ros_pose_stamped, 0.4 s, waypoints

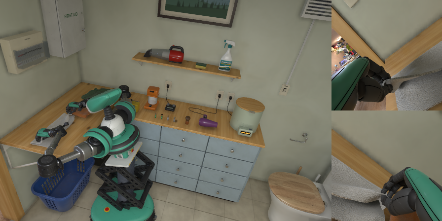R 577 -176 924, 44 4 -90, 89 9 44, 0, tips 16 44 122, 22 59 125, 4 57 125, -12 53 121, -28 55 109. L 538 185 921, 44 2 -90, -90 -5 -44, 0, tips 16 -46 123, 22 -58 126, 4 -53 124, -13 -50 122, -27 -52 109. Base. Camera -555 1167 2011, 18 -83 -52, -96 -28 10
right_pose: {position: {x: 0.5769, y: -0.1759, z: 0.9237}, orientation: {x: 0.655, y: 0.721, z: 0.167, w: 0.151}}
right_gripper: {position: 0.0000}
right_thumb: {thumb_x: 0.0160, thumb_y: 0.0438, thumb_z: 0.1217}
right_index: {index_x: 0.0218, index_y: 0.0593, index_z: 0.1253}
right_middle: {middle_x: 0.0038, middle_y: 0.0572, middle_z: 0.1247}
right_ring: {ring_x: -0.0124, ring_y: 0.0532, ring_z: 0.1213}
right_little: {little_x: -0.0275, little_y: 0.0549, little_z: 0.1094}
left_pose: {position: {x: 0.5384, y: 0.1853, z: 0.9205}, orientation: {x: -0.708, y: 0.670, z: -0.156, w: 0.163}}
left_gripper: {position: 0.0000}
left_thumb: {thumb_x: 0.0164, thumb_y: -0.0458, thumb_z: 0.1229}
left_index: {index_x: 0.0221, index_y: -0.0580, index_z: 0.1262}
left_middle: {middle_x: 0.0038, middle_y: -0.0529, middle_z: 0.1245}
left_ring: {ring_x: -0.0127, ring_y: -0.0497, ring_z: 0.1219}
left_little: {little_x: -0.0274, little_y: -0.0517, little_z: 0.1095}
base: {forward: 0.0000, left: 0.0000, turn_left: 0.000}

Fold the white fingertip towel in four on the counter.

right_pose: {position: {x: 0.5751, y: -0.1789, z: 0.9002}, orientation: {x: 0.650, y: 0.726, z: 0.169, w: 0.149}}
right_thumb: {thumb_x: 0.0175, thumb_y: 0.0591, thumb_z: 0.1149}
right_index: {index_x: 0.0205, index_y: 0.0459, index_z: 0.1201}
right_middle: {middle_x: 0.0040, middle_y: 0.0527, middle_z: 0.1222}
right_little: {little_x: -0.0275, little_y: 0.0555, little_z: 0.1094}
left_pose: {position: {x: 0.5302, y: 0.1844, z: 0.8969}, orientation: {x: -0.713, y: 0.664, z: -0.153, w: 0.162}}
left_thumb: {thumb_x: 0.0180, thumb_y: -0.0656, thumb_z: 0.1134}
left_index: {index_x: 0.0199, index_y: -0.0426, index_z: 0.1196}
left_middle: {middle_x: 0.0049, middle_y: -0.0479, middle_z: 0.1220}
base: {forward: 0.0000, left: 0.0001, turn_left: 0.000}
